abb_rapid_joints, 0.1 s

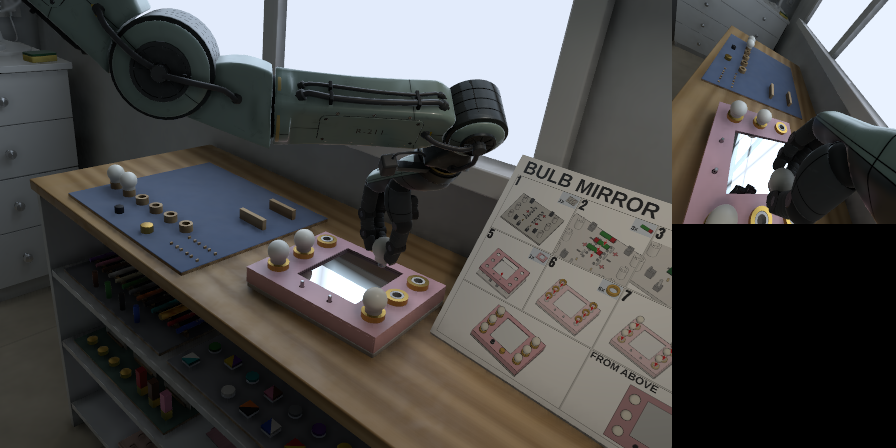R joints 41 41 49 36 -100 -102, 597 -295 121, 0 1 -100, 43 90 1, 27, tips 20 32 148, 31 76 150, 8 79 149, -14 51 68. Torso joints 693. Base. Camera -21 -716 498, 69 58 -43, 67 -74 9
MoveAbsJ [40.8,41.1,49.0,36.3,-99.6,-102.2], vmax, fine, tool0;
g_MoveTo 26.6;
Set_thumb [19.6,31.9,148.4];
Set_index [30.8,76.2,150.1];
Set_middle [8.3,79.0,149.2];
Set_ring [-13.7,50.7,68.1];
Set_torso [693.3];
Set_base [0.0,0.0,0.0];

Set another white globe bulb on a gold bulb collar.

MoveAbsJ [40.8,40.9,49.4,36.2,-99.6,-102.1], vmax, fine, tool0;
g_MoveTo 12.0;
Set_thumb [20.6,45.3,145.5];
Set_index [29.6,68.7,147.9];
Set_middle [8.1,74.1,147.7];
Set_ring [-13.6,50.8,68.0];
